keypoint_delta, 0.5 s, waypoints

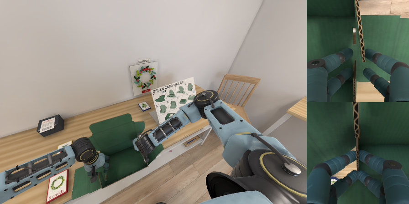R -83 592 325, -23 83 51, -92 0 -40, 0, tips 19 -7 130, 19 6 131, -19 5 130, -19 -5 130. L -274 618 190, 0 100 0, -92 0 -40, 15, tips 18 17 131, 19 -15 131, -19 -18 130, -19 17 131. Base. Camera 1462, 0 64 77, 100 0 0

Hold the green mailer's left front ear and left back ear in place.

R500503501502500499502501499t501520489i499466475m500471480r500529479 L503501501514500507486500495t500492500i500509500m500507500r500493500 B500500500
